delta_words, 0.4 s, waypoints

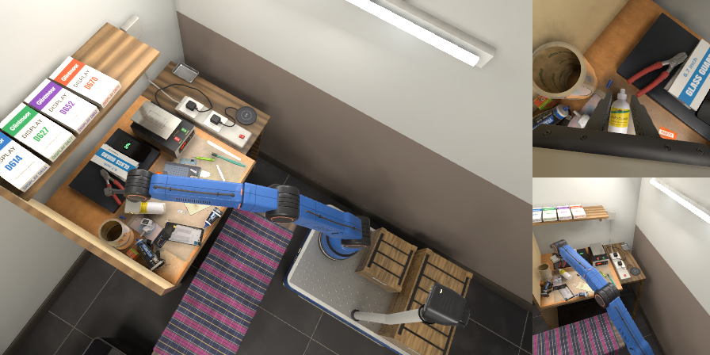R -384 1304 342, -36 93 0, 1 0 100, 40. Camera 1383, 11 93 34, 99 -12 0

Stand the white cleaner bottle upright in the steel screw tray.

R left 15 down 45 away 3 tipright 1
